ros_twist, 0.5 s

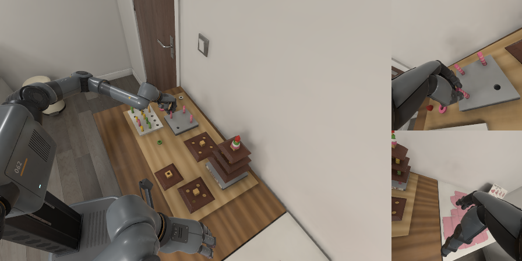R 561 -340 1095, 0 -1 -100, 96 -30 0, 96, tips 17 -13 122, 29 106 123, 6 107 125, -18 107 121. L 616 340 887, 4 -1 -100, -85 -53 -3, 5, tips 17 -35 124, 25 -59 125, 6 -54 124, -13 -41 60. Base. Camera 530 -440 1664, 19 61 -77, 97 -24 5

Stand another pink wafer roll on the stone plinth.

right_twist: {linear: {x: 0.000, y: 0.000, z: 0.000}, angular: {x: 0.00, y: 0.00, z: 0.00}}
right_gripper: {position: 0.096}
right_thumb: {thumb_x: 0.000, thumb_y: 0.000, thumb_z: 0.000}
right_index: {index_x: 0.000, index_y: 0.000, index_z: 0.000}
right_middle: {middle_x: 0.000, middle_y: 0.000, middle_z: 0.000}
right_ring: {ring_x: 0.000, ring_y: 0.000, ring_z: 0.000}
left_twist: {linear: {x: -0.002, y: 0.002, z: -0.001}, angular: {x: 0.00, y: 0.00, z: 0.00}}
left_gripper: {position: 0.007}
left_thumb: {thumb_x: -0.002, thumb_y: 0.010, thumb_z: 0.002}
left_index: {index_x: 0.000, index_y: -0.010, index_z: 0.002}
left_middle: {middle_x: 0.000, middle_y: -0.002, middle_z: 0.001}
left_ring: {ring_x: 0.000, ring_y: 0.000, ring_z: 0.000}
cmd_vel: {linear: {x: 0.000, y: 0.000}, angular: {z: 0.000}}
